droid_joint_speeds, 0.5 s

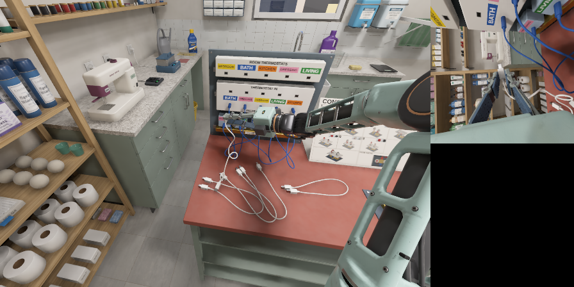R joints 33 38 35 104 79 50 -61, 628 195 242, 40 88 -26, 17 -35 -92, 16. Torso joints 370. Base. Camera 4 149 636, 76 13 -64, 17 -99 0

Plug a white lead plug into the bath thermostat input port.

[-0.10, 0.33, 0.08, -0.47, 0.31, 0.02, 0.42, 1.00, 0.000, 0.000, 0.000, 0.000]
